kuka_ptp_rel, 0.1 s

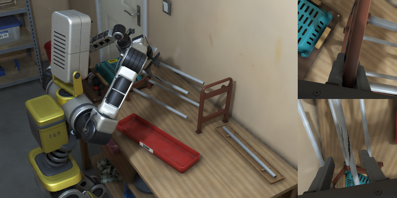R joints 145 -1 -128 84 -50 53 -38, 496 54 306, 47 14 -87, -85 -21 -49, 49. L joints 82 50 -53 102 68 -106 57, 515 272 258, 43 6 -90, 25 -97 5, 14. Torso joints 361. Base. Camera -382 -1230 1200, 45 69 -56, 84 -55 0

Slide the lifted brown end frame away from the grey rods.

R: PTP_REL {A1 0.19, A2 0.48, A3 -0.21, A4 0.42, A5 -0.11, A6 0.02, A7 0.14}
L: PTP_REL {A1 0.18, A2 -0.83, A3 -0.17, A4 -0.59, A5 -0.12, A6 0.00, A7 -0.25}
L: GRIP(0.0)
SET_base({forward 0.0, left 0.0, turn_left 0.58})
